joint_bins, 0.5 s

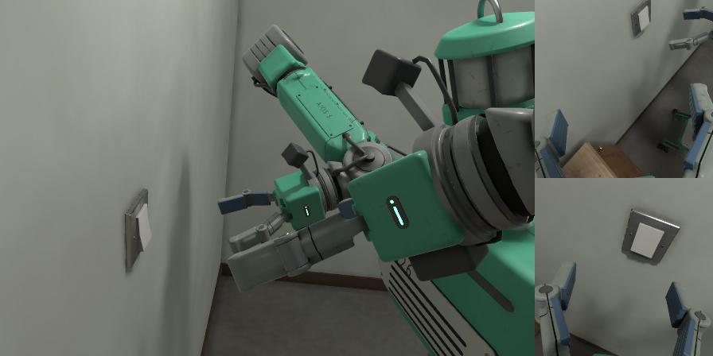R joints 132 20 83 139 -119 -98 -63, 408 -73 1215, 93 1 -36, 2 -100 1, 94. L joints 157 57 69 116 131 58 7, 400 194 1353, 47 -60 -64, -80 -60 -2, 116. Torso joints 319. Camera 503 471 1528, -24 -89 -39, -97 22 10

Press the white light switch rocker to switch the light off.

130 127 128 129 129 128 129 255 128 128 128 128 128 128 128 255 128
